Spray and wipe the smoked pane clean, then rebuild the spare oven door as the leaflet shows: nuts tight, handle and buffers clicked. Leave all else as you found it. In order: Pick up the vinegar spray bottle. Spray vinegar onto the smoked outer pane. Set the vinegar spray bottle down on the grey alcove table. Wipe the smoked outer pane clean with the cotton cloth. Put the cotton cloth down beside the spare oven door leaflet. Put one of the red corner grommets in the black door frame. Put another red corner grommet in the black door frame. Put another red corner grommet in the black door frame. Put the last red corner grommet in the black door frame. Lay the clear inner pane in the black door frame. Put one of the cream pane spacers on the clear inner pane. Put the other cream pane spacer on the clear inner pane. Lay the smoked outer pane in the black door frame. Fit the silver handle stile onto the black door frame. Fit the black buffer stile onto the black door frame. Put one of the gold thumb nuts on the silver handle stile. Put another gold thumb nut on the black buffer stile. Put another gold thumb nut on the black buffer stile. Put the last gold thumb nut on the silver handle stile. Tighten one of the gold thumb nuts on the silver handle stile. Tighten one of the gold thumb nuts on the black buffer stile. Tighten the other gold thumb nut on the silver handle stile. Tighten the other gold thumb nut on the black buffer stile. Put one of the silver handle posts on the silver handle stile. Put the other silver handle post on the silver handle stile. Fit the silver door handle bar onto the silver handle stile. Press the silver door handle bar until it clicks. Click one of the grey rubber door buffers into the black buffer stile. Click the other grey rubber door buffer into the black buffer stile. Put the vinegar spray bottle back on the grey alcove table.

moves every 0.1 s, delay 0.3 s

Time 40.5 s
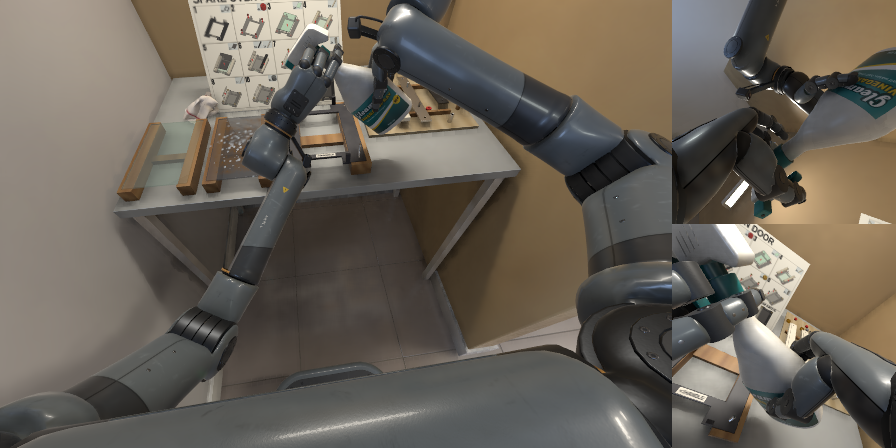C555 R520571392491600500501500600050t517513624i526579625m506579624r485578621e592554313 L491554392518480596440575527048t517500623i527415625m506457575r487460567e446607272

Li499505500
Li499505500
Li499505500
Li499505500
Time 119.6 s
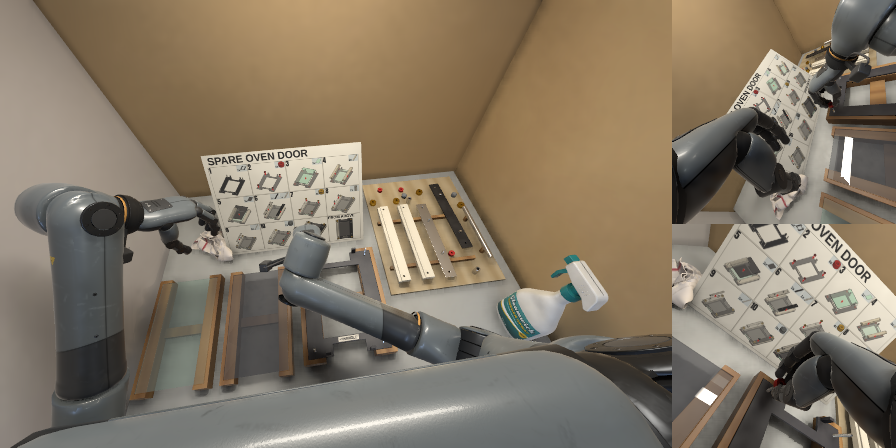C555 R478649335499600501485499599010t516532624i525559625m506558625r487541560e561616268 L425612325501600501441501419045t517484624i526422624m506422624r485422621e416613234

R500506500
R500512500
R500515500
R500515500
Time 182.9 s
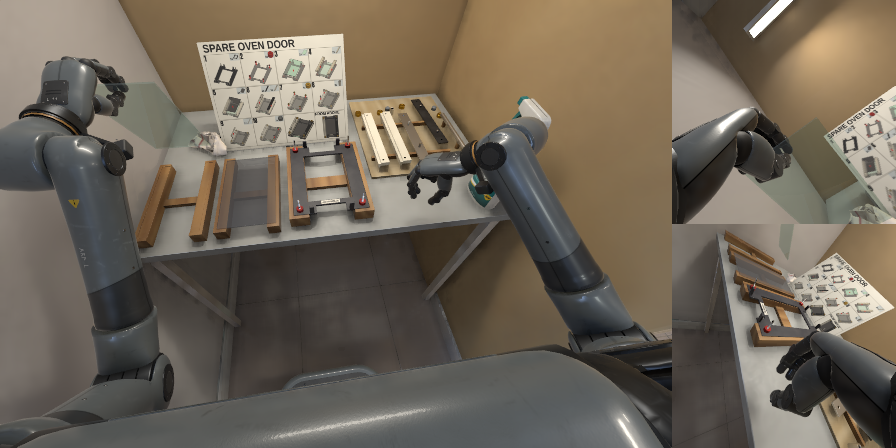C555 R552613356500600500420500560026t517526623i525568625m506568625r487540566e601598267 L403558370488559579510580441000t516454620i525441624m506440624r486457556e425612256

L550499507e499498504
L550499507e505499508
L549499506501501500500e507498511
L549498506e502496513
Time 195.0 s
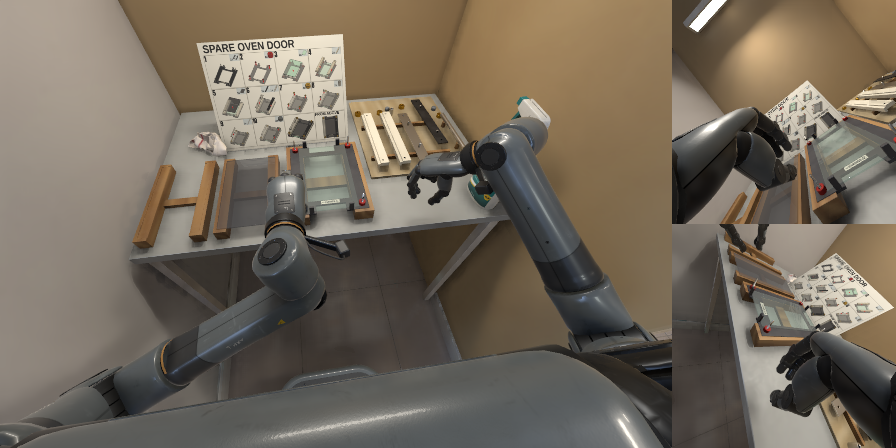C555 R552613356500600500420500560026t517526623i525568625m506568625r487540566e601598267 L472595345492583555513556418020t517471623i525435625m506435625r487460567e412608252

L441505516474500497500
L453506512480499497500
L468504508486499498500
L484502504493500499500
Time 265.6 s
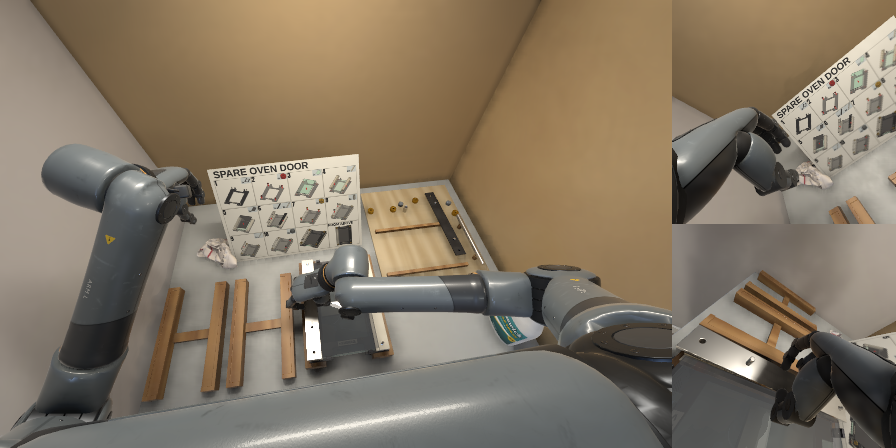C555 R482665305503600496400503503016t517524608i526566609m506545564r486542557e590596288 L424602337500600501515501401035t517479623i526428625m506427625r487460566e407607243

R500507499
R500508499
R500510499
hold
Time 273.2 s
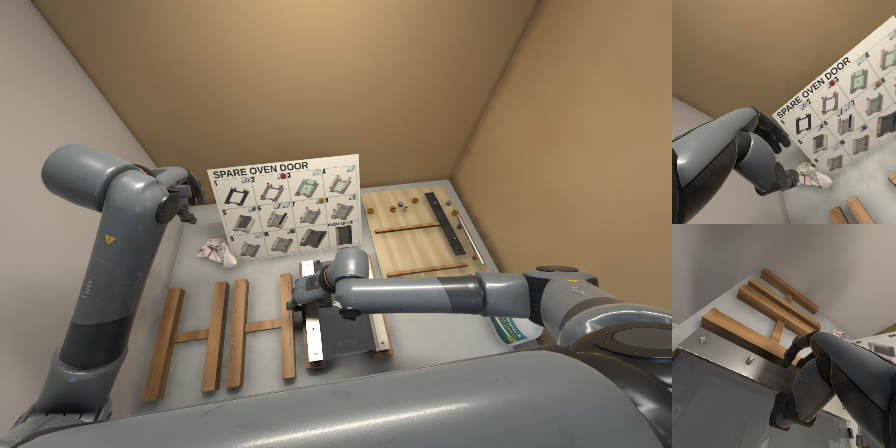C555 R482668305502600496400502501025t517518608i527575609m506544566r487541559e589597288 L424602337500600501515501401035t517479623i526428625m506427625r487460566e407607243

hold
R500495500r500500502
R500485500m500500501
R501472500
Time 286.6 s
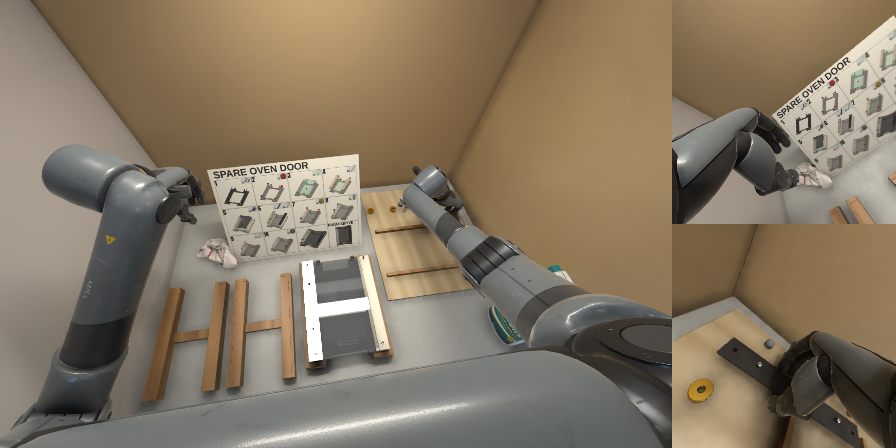C555 R590675391500600500598500521036t517520624i526573624m506573624r487540567e568596300 L424602337500600501515501401035t517479623i526428625m506427625r487460566e407607243

Rt500501500i500501500m500499500
Rt500505499i500499500m500498499r500500499
Rt501509498i500498499m500497498r500500497
hold
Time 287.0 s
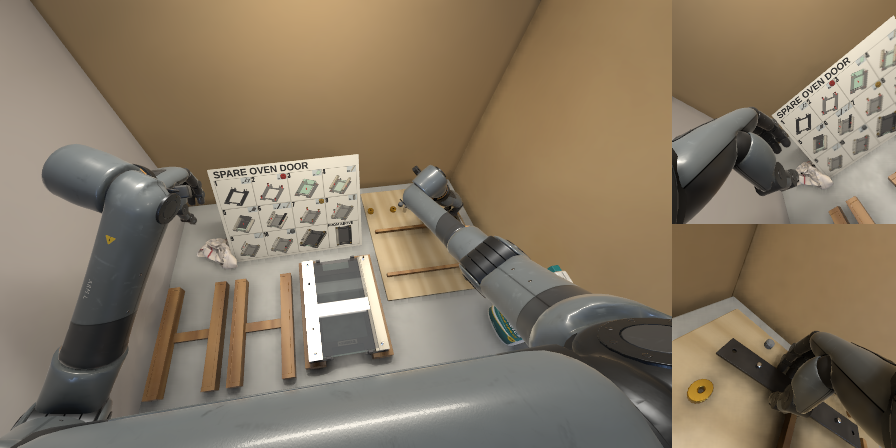C555 R590675391500600500598500521031t517522624i526570625m506570625r487540567e568596300 L424602337500600501515501401035t517479623i526428625m506427625r487460566e407607243

Ri500496499m500495498r500500497
Rm500495499r500500497
Rr500500497
Rr500500497
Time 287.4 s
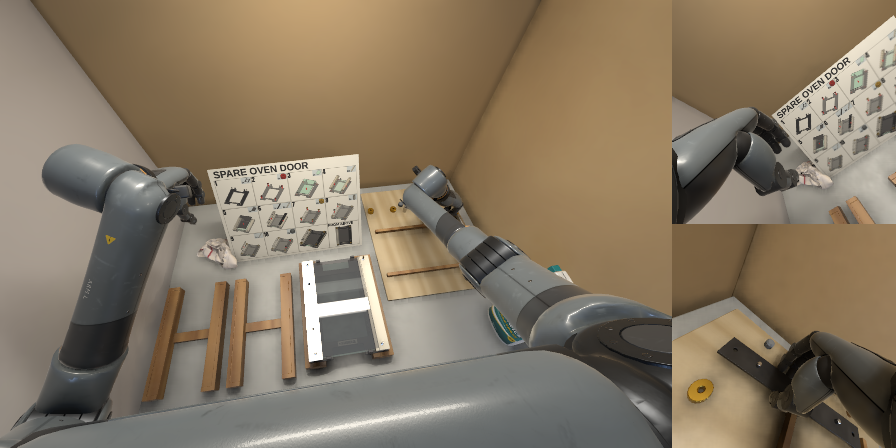C555 R590675391500600500598500521030t517524624i526571624m506570624r487540564e568596300 L424602337500600501515501401035t517479623i526428625m506427625r487460566e407607243

hold
R498500500r500500497
R492500499
R485499498501499500500
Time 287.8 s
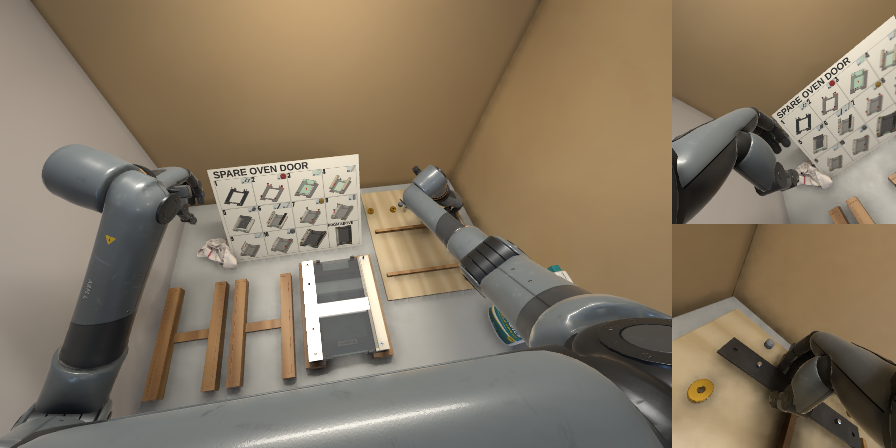C555 R590675391500600500598500521030t517524624i526571624m506570625r487540561e568596300 L424602337500600501515501401035t517479623i526428625m506427625r487460566e407607243

R482500497r500501499
R483500496
R489500498
Rr500501499
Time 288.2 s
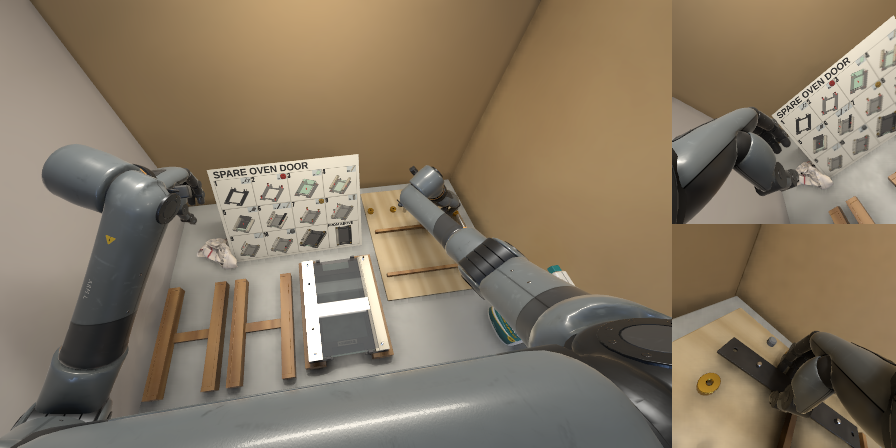C555 R586674391500600501598500521030t517524624i526571624m506570625r487540558e568598298 L424602337500600501515501401035t517479623i526428625m506427625r487460566e407607243

hold
R500500500
Rt500506499i500497500m500496499r500501500
Rt500502500i500499500m500499500r500500501
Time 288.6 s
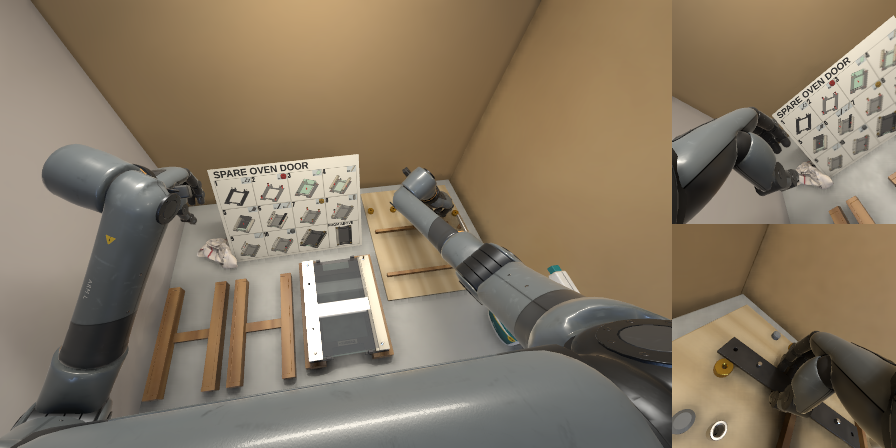C555 R582674390500600501598500521030t517524624i526571624m506570625r487542557e567599298 L424602337500600501515501401035t517479623i526428625m506427625r487460566e407607243

Rt500499500i500501500m500501500
Rt500499500i500501500m500501500r500499500
Rt500498500i500502500m500502500
Rt500498500i500503500m500503500
Rt500494500i501506500m500506500r500500501
Ri500504500r500499505
Rr500498506
Rr500499506
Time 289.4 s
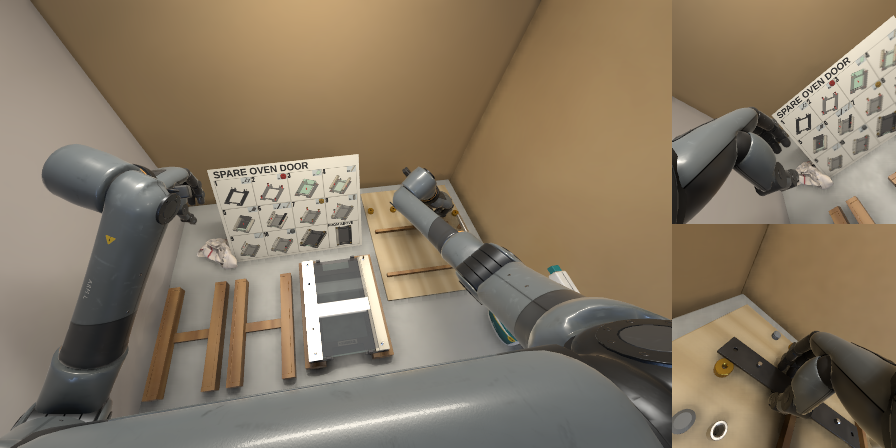C555 R582675390500600501598500521038t517520624i526575624m506574625r487541557e567599298 L424602337500600501515501401035t517479623i526428625m506427625r487460566e407607243

Rr500500505
hold
R500498500
R500491500i500501500r500500501
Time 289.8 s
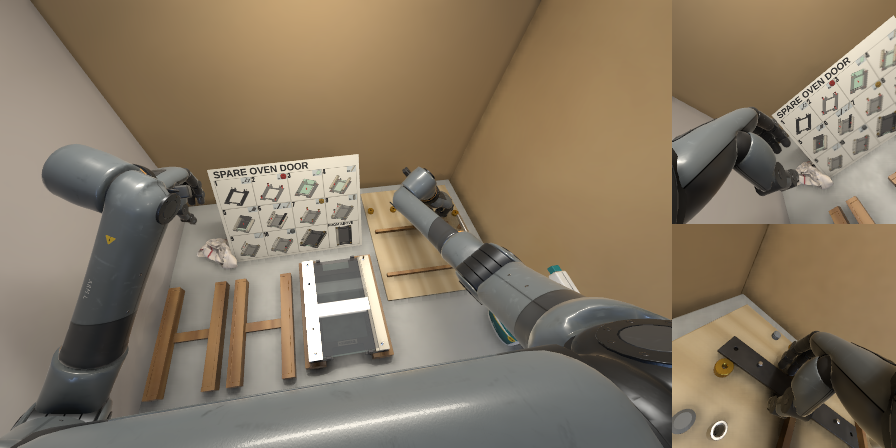C555 R582675390500600501598500521044t517516624i526577624m506577625r487540564e567599298 L424602337500600501515501401035t517479623i526428625m506427625r487460566e407607243

R501484498500501500500
R503478490500505500500
R504475481500510500500e517506486
R505480479500511500500
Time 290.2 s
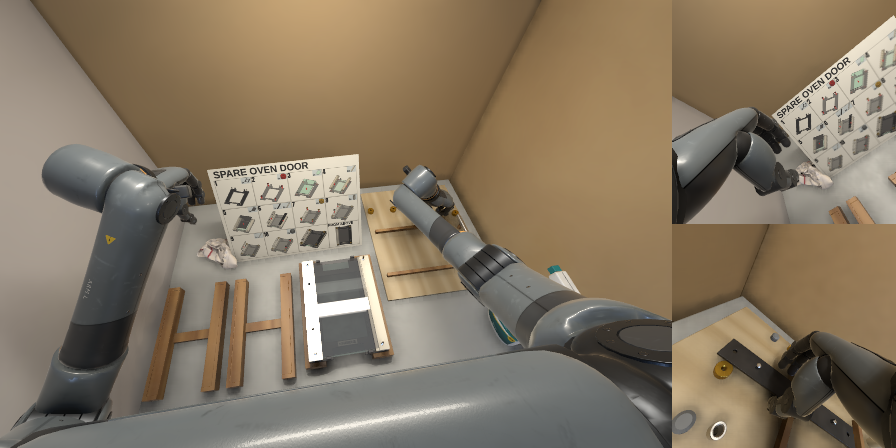C555 R582671390500600501598500521045t517516624i526577624m506577625r487540566e569599297 L424602337500600501515501401035t517479623i526428625m506427625r487460566e407607243

R504487483499509500500
R503494490499506500500
hold
hold
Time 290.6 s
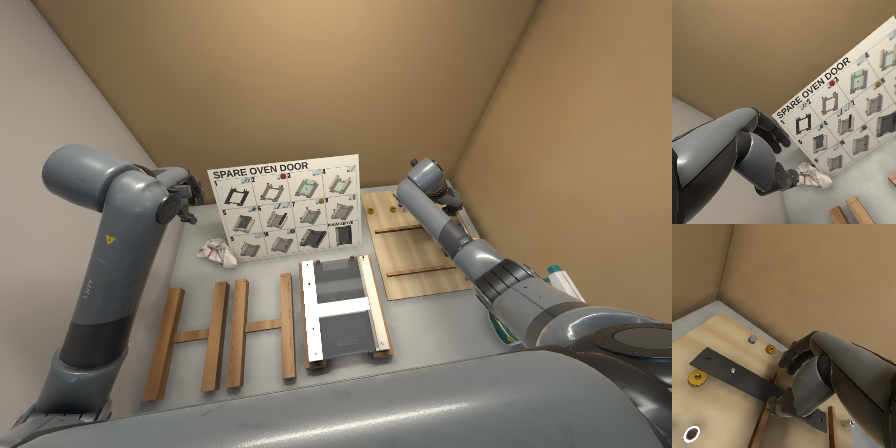C555 R584662382500600501600500507045t517516624i526578624m506577625r487540567e574602291 L424602337500600501515501401035t517479623i526428625m506427625r487460566e407607244

hold
hold
hold
Rt500497500i500504501m500496498
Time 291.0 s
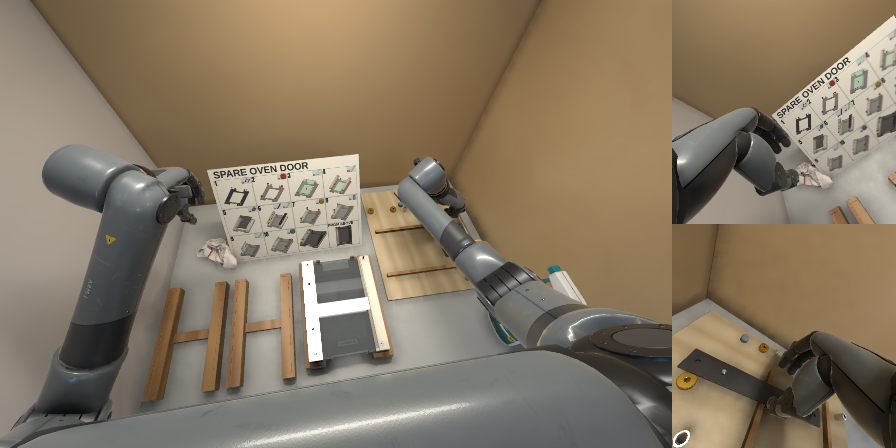C555 R584662381500600501600500505045t517516624i526578624m506577625r487540567e575602291 L424602337500600501515501401035t517479623i526428625m506427625r487460566e407607243

Rt500488501i501513502m500480487
Rt500478500i502520501m500472472
Rt500476498i502520499m500473459
Rt500482497i501515497m500486465
Rm500495479
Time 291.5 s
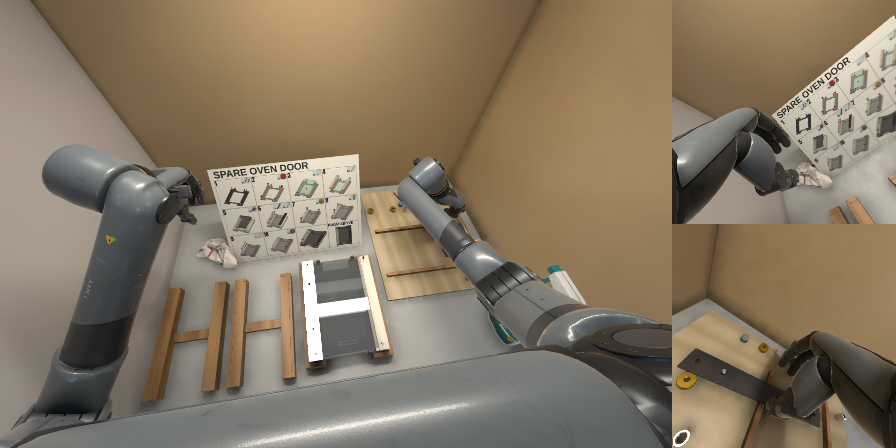C555 R584662381500600501600500505050t517509624i527586626m506564617r487540567e575602291 L424602337500600501515501401035t517479623i526428625m506427625r487460566e407607243

Rm500499492
hold
Rm500500499
hold
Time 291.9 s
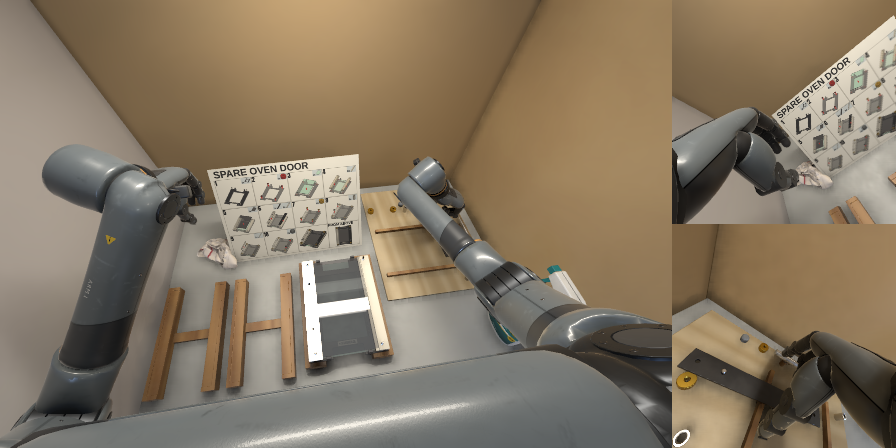C555 R584662381500600501600500505069t517488622i529602625m506544577r487540567e575602291 L424602337500600501515501401035t517479623i526428625m506427625r487460566e407607243

Rt500505502i500501500
Rt500513502i499495500
Rt500514501i499490500
Rt500511501i499488499
Ri499489494
Ri499488487
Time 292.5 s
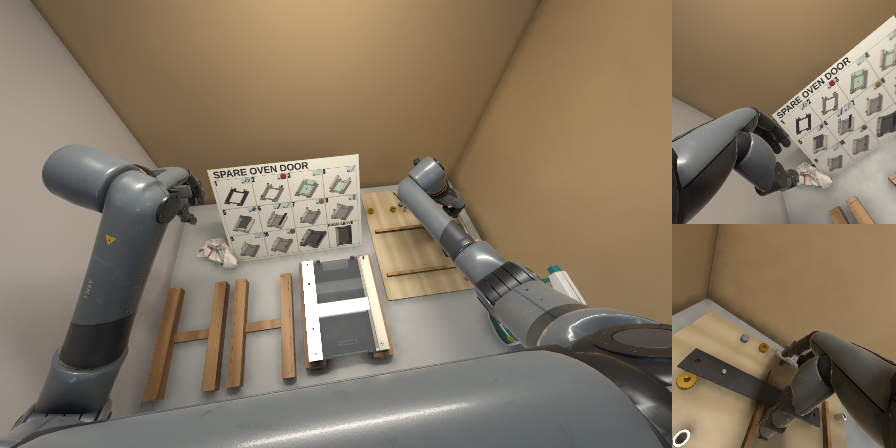C555 R584662381500600501600500505061t516494623i528599625m506544575r487540567e575602291 L424602337500600501515501401035t517479623i526428625m506427625r487460566e407607243

Rt500501496i499489485
Rt500505492i499492490
Rt501510486i500497496
Rt501511486i500498499
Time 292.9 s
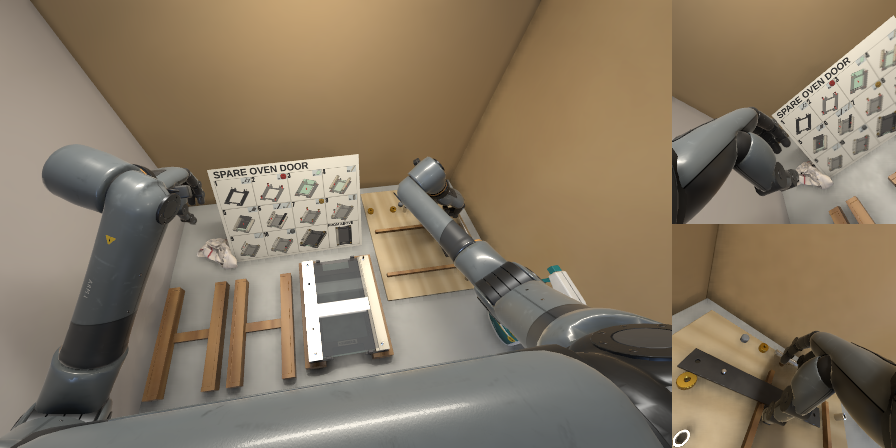C555 R584662381500600501600500505043t517503624i527581616m506544575r487540567e575602291 L424602337500600501515501401035t517479623i526428625m506427625r487460566e407607243

Rt500507494i500498499
Rt500500504i500496499m500500498r500500499
Rt500499499i500500501m500500499r500500501
Rt500499498i500499500r500500501
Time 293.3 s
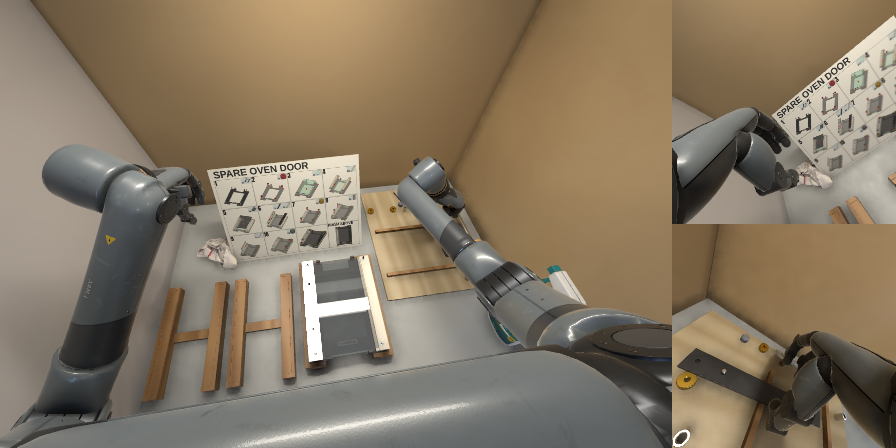C555 R584662381500600501600500505029t518514610i527576609m506544575r487540567e575602291 L424602337500600501515501401035t517479623i526428625m506427625r487460566e407607243

Rt500503497i500498500m500500499r500500499
Rt499501497i500501500m500500501r500500499
Rt500499500i500501500
Rt500501499i500499499m500500499r500500499
Rt500501499i500501500m500500501r500500501
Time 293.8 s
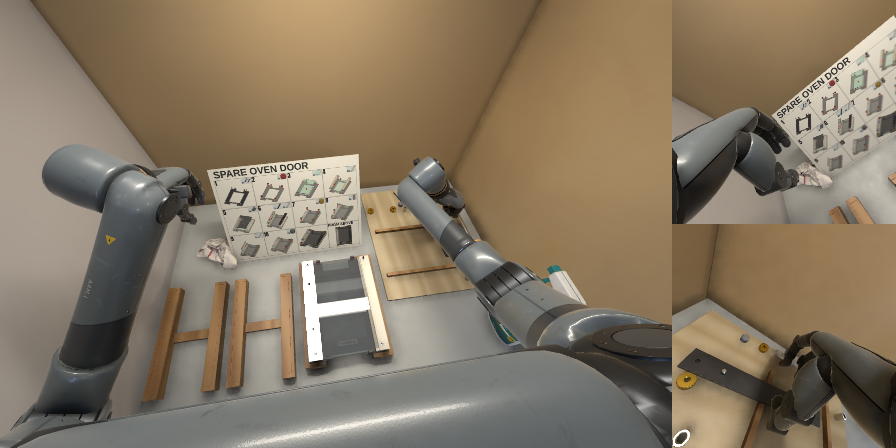C555 R584662381500600501600500505026t517516609i526573609m506544574r487540566e575602291 L424602337500600501515501401035t517479623i526428625m506427625r487460566e407607243

R500508500t500501500i500499500m500499500
R499518500500501500500t500501499i500502501m500500501
R499523500t500501499
R499523501499501500500
R499519501
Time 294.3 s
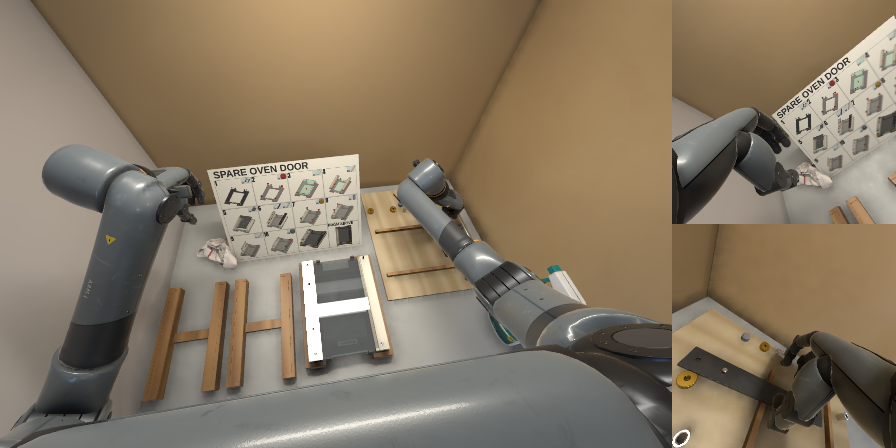C555 R584666381500600500600500504026t517516609i526574609m506544575r487540567e573602292 L424602337500600501515501401035t517479623i526428625m506427625r487460566e407607243

R500514500
R500508500
hold
R500501500
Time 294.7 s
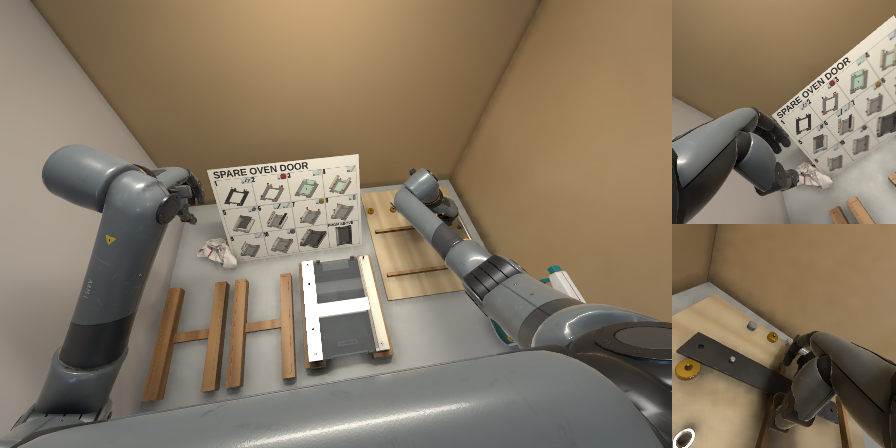C555 R584674381500600499600500503025t517517608i527575609m506544575r487540567e569601294 L424602337500600501515501401035t517479623i526428625m506427625r487460566e407607243

hold
hold
R500501500
R500503500
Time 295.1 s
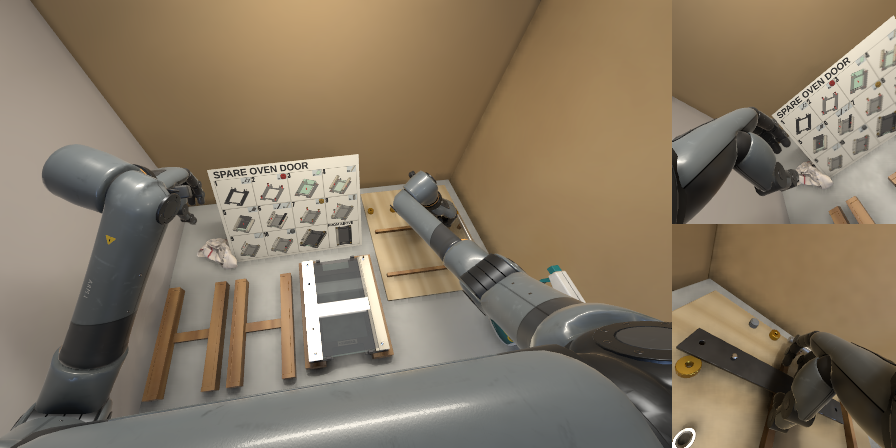C555 R584675382500600500600500503025t517517608i527575609m506544575r487540567e569601294 L424602337500600501515501401035t517479623i526428625m506427625r487460566e407607243

R500504500
R500504500
R500503500
R500503500
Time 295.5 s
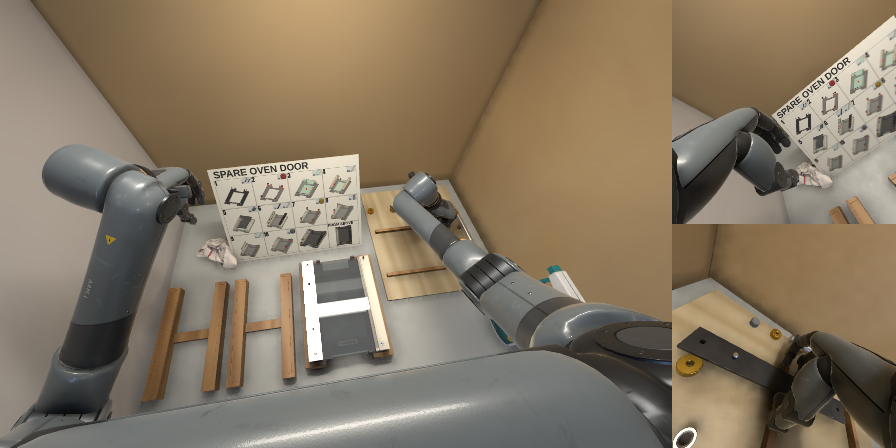C555 R584677382500600500600500503025t517517608i527575609m506544575r487540567e568601295 L424602337500600501515501401035t517479623i526428625m506427625r487460566e407607243

R500503500
hold
R500500500
hold
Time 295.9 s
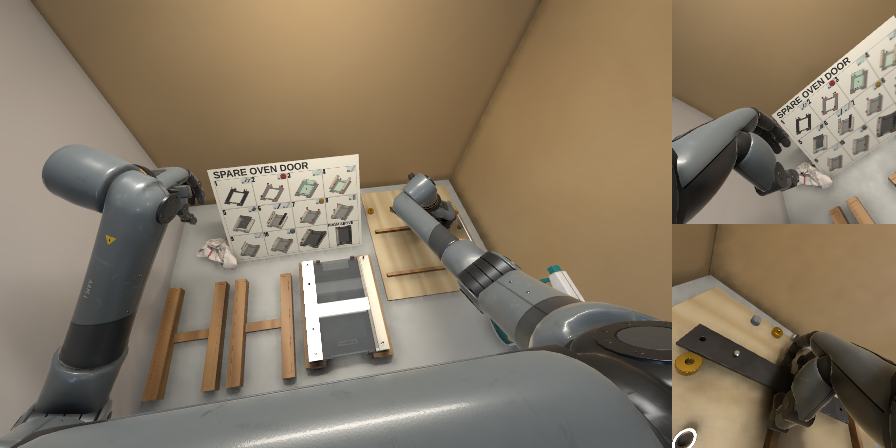C555 R584678382500600500600500503025t517518607i527575609m506544575r487540567e567601295 L424602337500600501515501401035t517479623i526428625m506427625r487460566e407607243

Rt500500501
hold
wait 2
Rt500503500i500497500
Rt500505500i500495500
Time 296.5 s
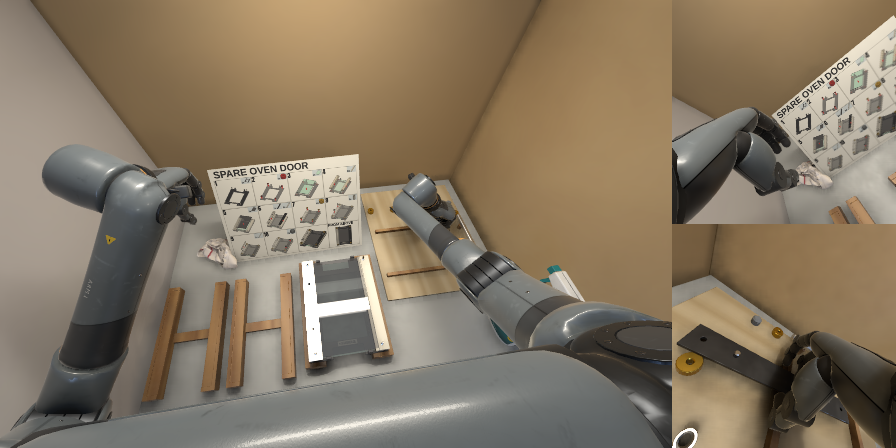C555 R584678382500600500600500503025t517518608i527575609m506544575r487540567e567601295 L424602337500600501515501401035t517479623i526428625m506427625r487460566e407607243

Ri500495500
R500500499i500495500
Rt500502500i500495500
Rt500502500i500495500
Rt500499499i500499499
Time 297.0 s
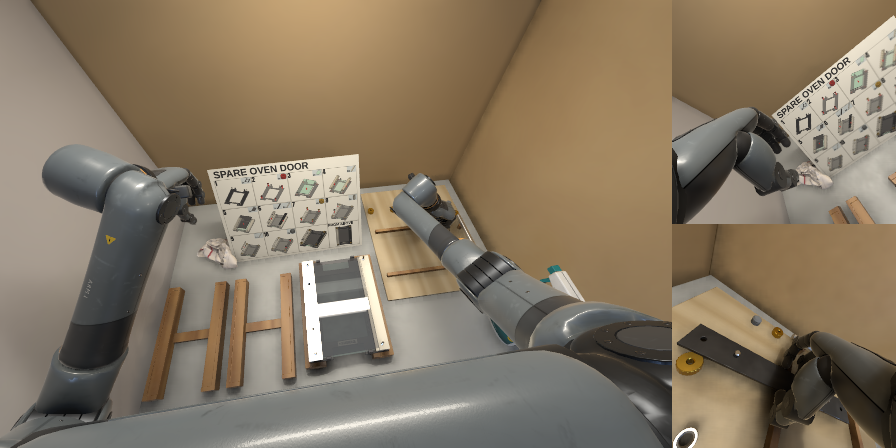C555 R584678382500600500600500503018t518522608i526569609m506544575r487540567e568601295 L424602337500600501515501401035t517479623i526428625m506427625r487460566e407607243

R500501500t500502499i500497498m500500498r500500498
Rm500500497r500500497
Rt500504500i500496499
R500501500m500500497r500500497
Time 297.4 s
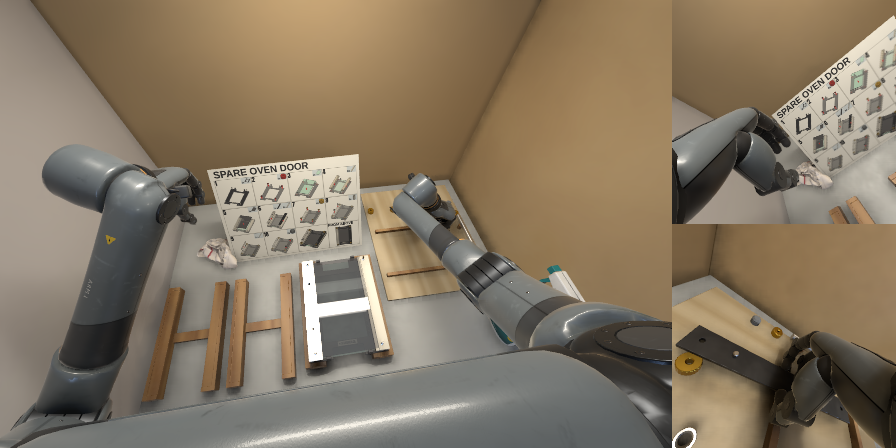C555 R584678382500600500600500503017t518522607i526567609m506544575r487540567e567601295 L424602337500600501515501401035t517479623i526428625m506427625r487460566e407607243

Rm500500497r500500497
Rm500500497
Rm500500497r500501498
hold
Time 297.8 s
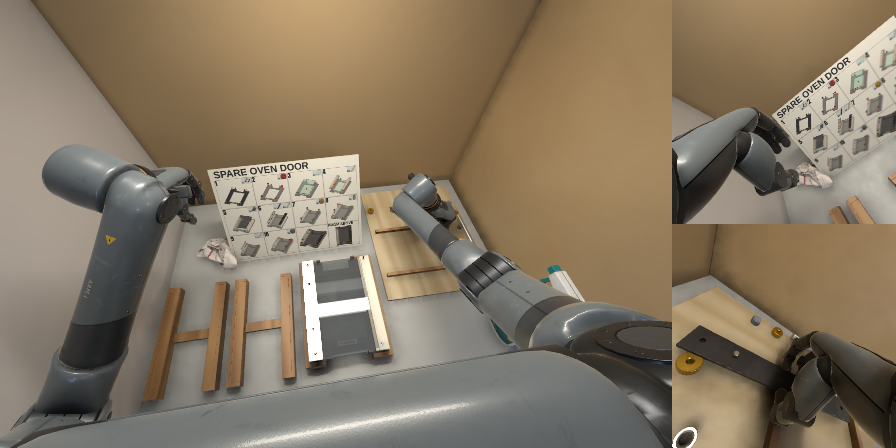C555 R584677382500600500600500503016t517523608i526567609m506544571r487540563e568601295 L424602337500600501515501401035t517479623i526428625m506427625r487460566e407607244

Rt500502499
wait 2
R501491500
R501478500
R500462500i500495498r500500499
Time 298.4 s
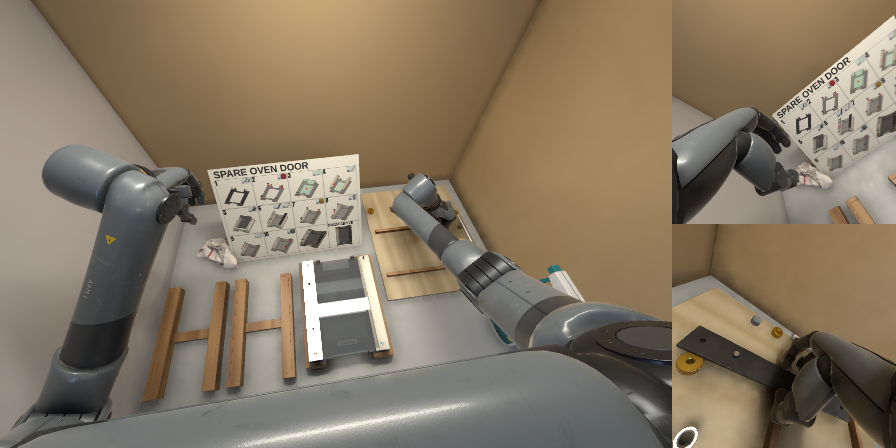C555 R584677382500600500600500503016t517523608i526567609m506544568r487541561e568601295 L424602337500600501515501401035t517479623i526428625m506427625r487460566e407607243

R499452498t501503498m500500498r500501498
R495453495500495500500t501505498i500493498m500500497r500501497
R491462490500487500500t501506498i499492497
R484477483500477500500m500501498r500501498e526508470
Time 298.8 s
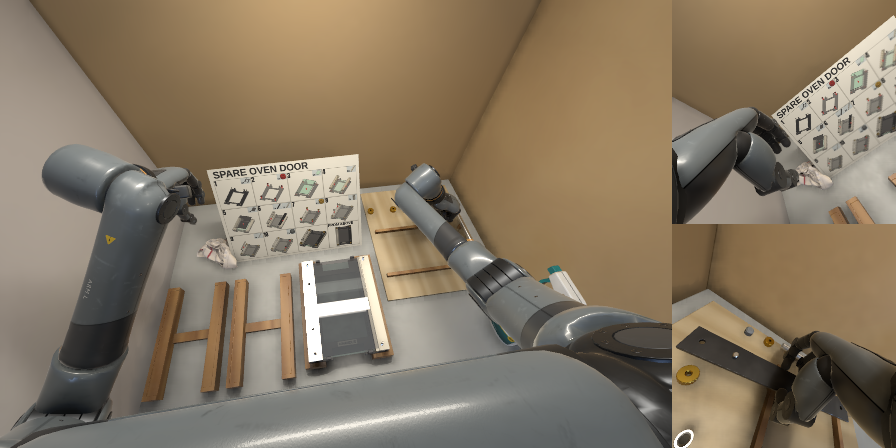C555 R583663381500600500600500503016t517523608i526567609m506544567r487541560e573602291 L424602337500600501515501401035t517479623i526428625m506427625r487460566e407607243

R477490476500468500500e530507462
R472497471499463500500m500501499e531504457
R471499469499461500500
R470500469499460500500
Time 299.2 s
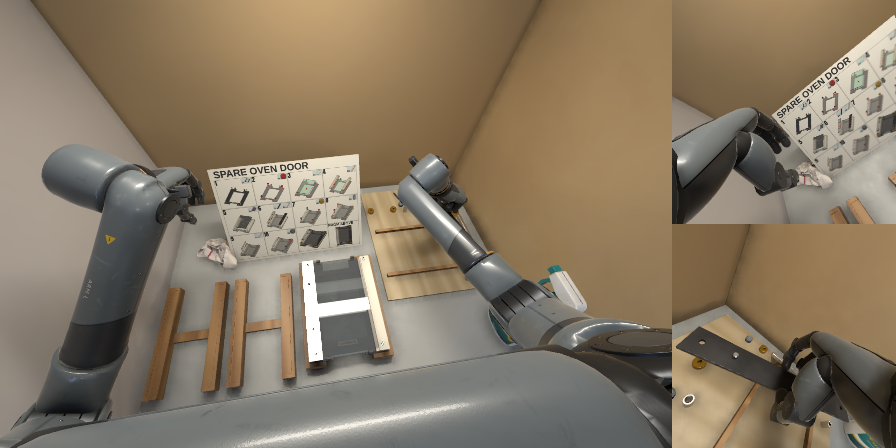C555 R577652374500600501594500535016t517524608i526567609m506545564r486543557e584605279 L424602337500600501515500401035t517479623i526428625m506427625r487460566e407607243

R470500470500460501500
R470500470500461501500e531484470
R470501469499461501500e531479476
R471501470499461501500e529476481
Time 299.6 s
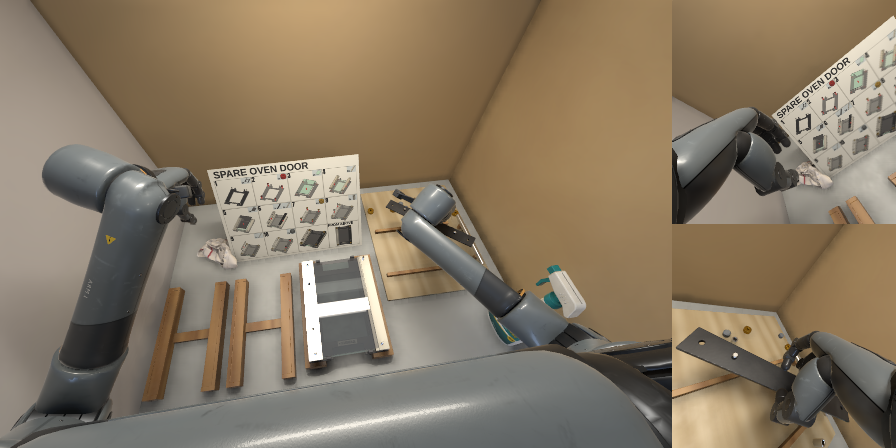C555 R564652361500600500558500582016t517524608i526567609m506545564r486543557e597604262 L424602337500600501515501401035t517479623i526428625m506427625r487460566e407607243

R471500470500460501500e527473486
R471500470500460501500e525471492
R471500470499461501500e523469500
R471500470499461501500e521468509
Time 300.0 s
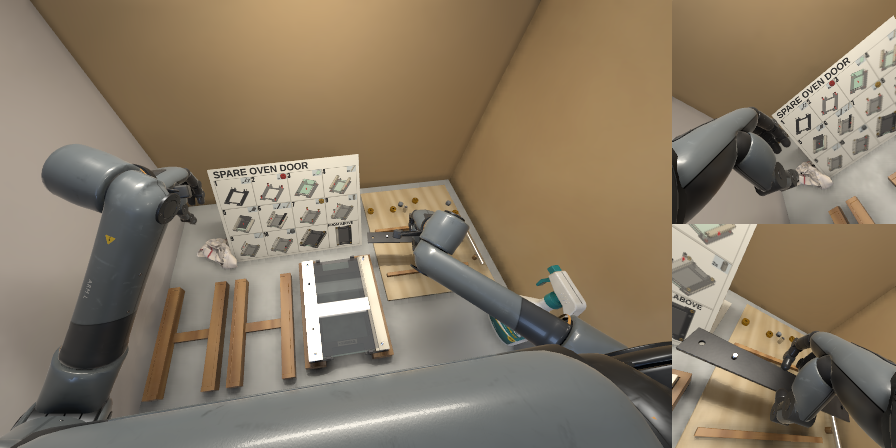C555 R552652347500600500502500600016t517524608i526567609m506545564r486543557e609593253 L424602337500600501515501401035t517479623i526428625m506427625r487460566e407607243

R471500470500461501500e518468516
R471500470500461501500
R471500471499461501500
R471501471499461501500
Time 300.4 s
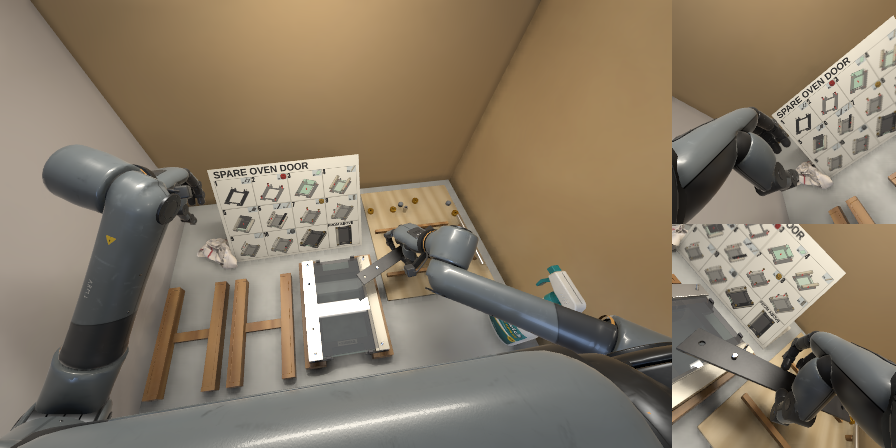C555 R539652334500600500446500584016t517524608i526567609m506545564r486543557e618580256 L424602337500600501515501401035t517479623i526428625m506427625r487460566e407607243

R472503472499461501500
R475509474499465500500
R478515478500470500500
R483518483500477501500
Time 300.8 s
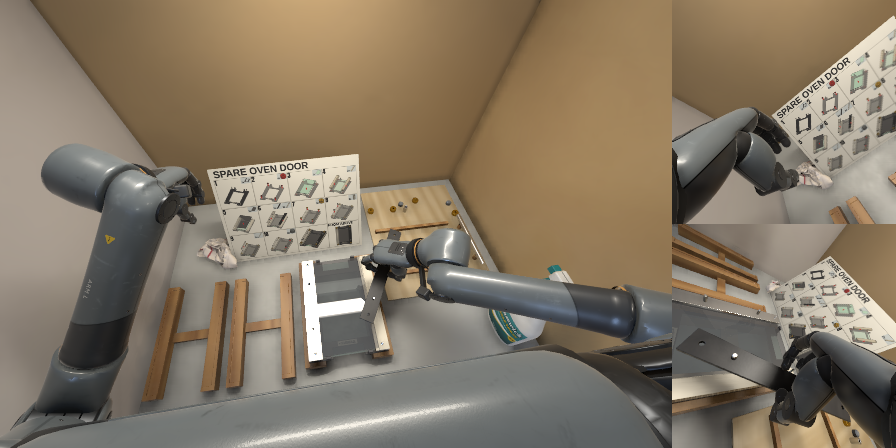C555 R526653320500600500408500539016t517524608i526567609m506545564r486543557e620570270 L424602337500600501515501401035t517479623i526428625m506427625r487460566e407607244

R488516488499484501500
R495509494499491500500
hold
hold
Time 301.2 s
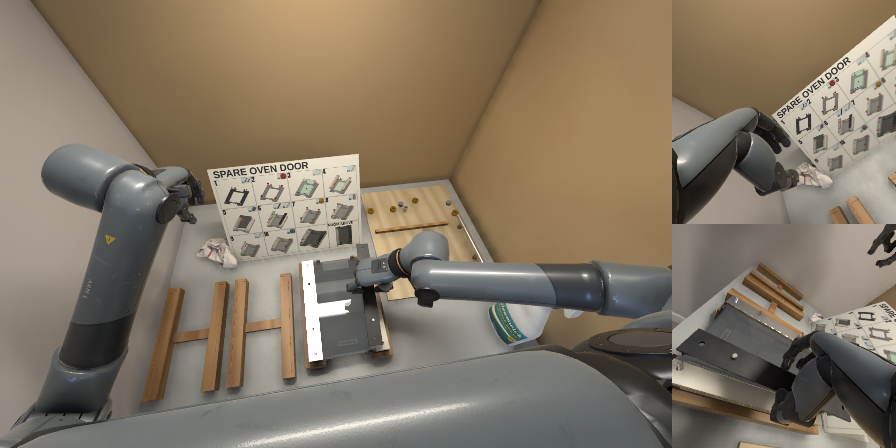C555 R519660312500600500400500504016t517524608i526567609m506545564r486543557e615571279 L424602337500600501515501401035t517479623i526428625m506427625r487460566e407607243

hold
R505501500498501499500
R510502500497502499500
R511504500497501499500
